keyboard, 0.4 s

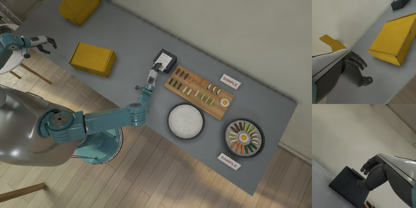R -28 989 515, 42 42 80, 20 -91 37, 29, tips 15 25 124, 21 69 125, 4 69 125. L -710 918 621, 3 100 4, -66 6 -75, 35, tips 15 -22 124, 21 -72 126, 4 -72 125. Base. Camera 1066, -4 96 26, 100 5 0

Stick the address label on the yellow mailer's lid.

R> x9 thumb 0 4 0 index 0 -5 0 middle 0 -4 0
